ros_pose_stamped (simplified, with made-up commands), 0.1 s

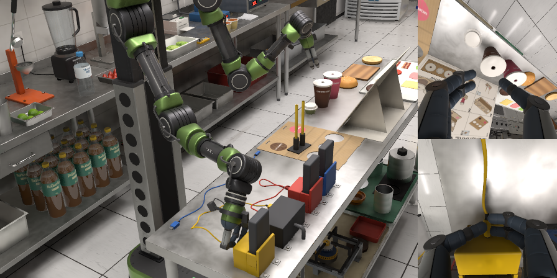R 626 -485 33, -2 0 -100, -8 100 0, 2, tips 0 -9 126, 12 9 131, -12 10 131. L 399 546 223, 22 22 -95, -52 85 8, 40, tips 0 29 145, 12 -28 146, -12 -28 147. Base. Camera 1247 -1388 965, -53 71 -47, 82 57 -7
right_pose: {position: {x: 0.6263, y: -0.4847, z: 0.0331}, orientation: {x: 0.039, y: -0.999, z: -0.001, w: 0.010}}
right_gripper: {position: 0.0017}
right_thumb: {thumb_x: 0.0000, thumb_y: -0.0091, thumb_z: 0.1264}
right_index: {index_x: 0.0115, index_y: 0.0093, index_z: 0.1310}
right_middle: {middle_x: -0.0115, middle_y: 0.0100, middle_z: 0.1306}
left_pose: {position: {x: 0.3994, y: 0.5459, z: 0.2233}, orientation: {x: -0.259, y: 0.952, z: 0.079, w: 0.139}}
left_gripper: {position: 0.0397}
left_thumb: {thumb_x: 0.0000, thumb_y: 0.0290, thumb_z: 0.1452}
left_index: {index_x: 0.0115, index_y: -0.0276, index_z: 0.1461}
left_middle: {middle_x: -0.0115, middle_y: -0.0279, middle_z: 0.1467}
base: {forward: 0.0000, left: 0.0000, turn_left: 0.000}

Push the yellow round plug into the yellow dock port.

right_pose: {position: {x: 0.6380, y: -0.4846, z: 0.0355}, orientation: {x: 0.040, y: -0.999, z: 0.000, w: 0.006}}
right_gripper: {position: 0.0000}
right_thumb: {thumb_x: 0.0000, thumb_y: 0.0010, thumb_z: 0.1199}
right_index: {index_x: 0.0115, index_y: -0.0011, index_z: 0.1243}
right_middle: {middle_x: -0.0115, middle_y: -0.0005, middle_z: 0.1247}
left_pose: {position: {x: 0.4012, y: 0.5457, z: 0.2227}, orientation: {x: -0.259, y: 0.953, z: 0.079, w: 0.138}}
left_gripper: {position: 0.0399}
left_thumb: {thumb_x: 0.0000, thumb_y: 0.0291, thumb_z: 0.1451}
left_index: {index_x: 0.0115, index_y: -0.0269, index_z: 0.1460}
left_middle: {middle_x: -0.0115, middle_y: -0.0280, middle_z: 0.1466}
base: {forward: 0.0001, left: 0.0000, turn_left: 0.000}
